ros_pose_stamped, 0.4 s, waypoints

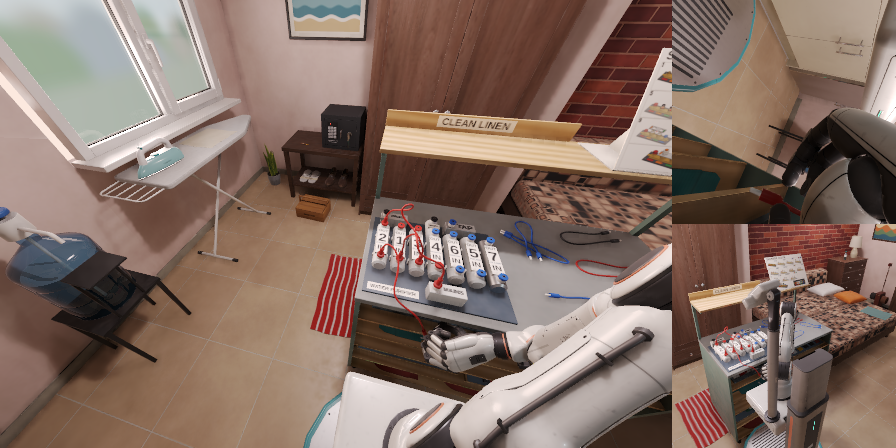R 381 -59 757, 63 57 -54, -75 62 -22, 11, tips 25 44 155, 25 90 157, 9 62 106, -14 57 94, -30 55 85. Base. Head 14 43. Camera 21 174 1541, 71 17 -69, 23 -97 0
pose: {position: {x: 0.3806, y: -0.0594, z: 0.7571}, orientation: {x: -0.422, y: 0.768, z: 0.111, w: 0.468}}
gripper: {position: 0.0110}
thumb: {thumb_x: 0.0245, thumb_y: 0.0435, thumb_z: 0.1547}
index: {index_x: 0.0251, index_y: 0.0900, index_z: 0.1568}
middle: {middle_x: 0.0089, middle_y: 0.0616, middle_z: 0.1055}
ring: {ring_x: -0.0141, ring_y: 0.0571, ring_z: 0.0938}
little: {little_x: -0.0303, little_y: 0.0554, little_z: 0.0846}
base: {forward: 0.0000, left: 0.0000, turn_left: 0.000}
head: {pan: 0.236, tilt: 0.757}

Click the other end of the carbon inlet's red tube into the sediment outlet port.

pose: {position: {x: 0.3918, y: -0.0464, z: 0.7451}, orientation: {x: -0.423, y: 0.768, z: 0.111, w: 0.468}}
gripper: {position: 0.0112}
thumb: {thumb_x: 0.0246, thumb_y: 0.0432, thumb_z: 0.1548}
index: {index_x: 0.0253, index_y: 0.0895, index_z: 0.1566}
middle: {middle_x: 0.0090, middle_y: 0.0618, middle_z: 0.1051}
ring: {ring_x: -0.0142, ring_y: 0.0573, ring_z: 0.0938}
little: {little_x: -0.0303, little_y: 0.0556, little_z: 0.0851}
base: {forward: 0.0000, left: -0.0003, turn_left: 0.000}
